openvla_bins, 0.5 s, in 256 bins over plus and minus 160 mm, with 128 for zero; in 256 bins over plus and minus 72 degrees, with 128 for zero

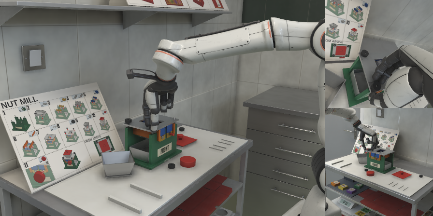R -34 55 1134, -4 95 32, -19 -32 93, 32, tips 21 40 177, 34 92 178, 9 93 178, -14 57 94, -30 56 85. Base. Camera 530, 2 -96 -27

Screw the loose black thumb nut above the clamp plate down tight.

129 124 127 129 91 117 60 128 128 128 128 128 128 128 128 128 128 128 128 128 128 128 128 128 128
